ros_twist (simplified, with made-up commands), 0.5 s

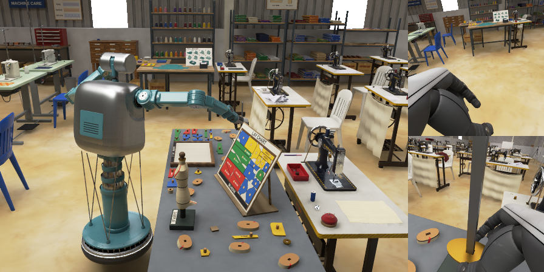R 543 -646 116, 52 26 -81, 48 -88 2, 25, tips 16 19 124, 15 72 125, 6 45 63. L 539 371 282, 45 -34 -82, -64 -76 -3, 18, tips 15 -24 124, 15 -70 125, 7 -43 74. Base. Camera -1559 -1513 854, 83 45 -33, 48 -88 1

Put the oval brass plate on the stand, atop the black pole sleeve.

right_twist: {linear: {x: 0.000, y: 0.000, z: -0.040}, angular: {x: 0.00, y: 0.00, z: 0.00}}
right_gripper: {position: 0.024}
right_thumb: {thumb_x: -0.001, thumb_y: -0.027, thumb_z: 0.004}
right_index: {index_x: -0.003, index_y: 0.030, index_z: 0.007}
right_middle: {middle_x: 0.000, middle_y: 0.000, middle_z: 0.000}
left_twist: {linear: {x: 0.000, y: 0.000, z: 0.000}, angular: {x: 0.00, y: 0.00, z: 0.00}}
left_gripper: {position: 0.018}
left_thumb: {thumb_x: 0.000, thumb_y: 0.000, thumb_z: 0.000}
left_index: {index_x: 0.000, index_y: 0.000, index_z: 0.000}
left_middle: {middle_x: 0.000, middle_y: 0.000, middle_z: 0.000}
cmd_vel: {linear: {x: 0.000, y: 0.000}, angular: {z: 0.000}}
